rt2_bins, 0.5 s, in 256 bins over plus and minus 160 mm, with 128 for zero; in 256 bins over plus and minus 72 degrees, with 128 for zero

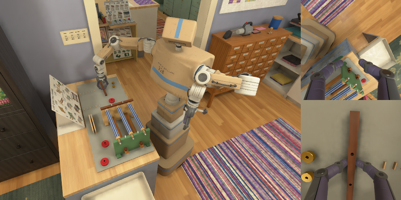R 342 -566 26, 0 0 -100, 96 -28 0, 16, tips 0 -15 146, 0 18 147. L 319 352 320, 17 0 -99, 79 60 14, 34, tips 0 26 146, 0 -25 147. Base. Camera 915 679 1116, -50 -52 -69, -74 67 3

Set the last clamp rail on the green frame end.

0 129 130 149 128 128 128 255 128 148 116 128 102 110 128 128 128 128 128 128 185 128 128 128 128 128 128 128 128 128
